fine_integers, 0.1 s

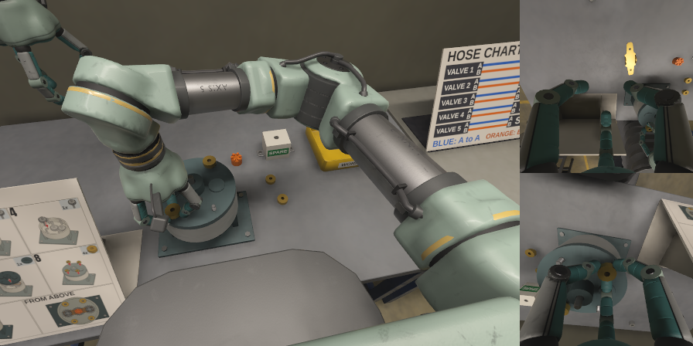R 354 99 165, 0 0 -100, 35 94 0, 21, tips 0 -18 145, 17 9 146, -15 9 146. L 590 274 290, 0 0 -100, 50 -87 0, 59, tips 0 37 147, 33 -19 147, -32 -19 147. Camera 101 -12 571, 60 -11 -79, -18 -98 0
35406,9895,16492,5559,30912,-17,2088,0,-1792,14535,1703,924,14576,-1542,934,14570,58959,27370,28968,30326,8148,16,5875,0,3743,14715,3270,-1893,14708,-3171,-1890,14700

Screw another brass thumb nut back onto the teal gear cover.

35414,9916,16665,5140,30904,-36,588,0,-1192,14235,703,424,14176,-742,434,14170,58957,27395,28962,30337,8156,21,5844,0,3739,14720,3255,-1873,14707,-3158,-1892,14706
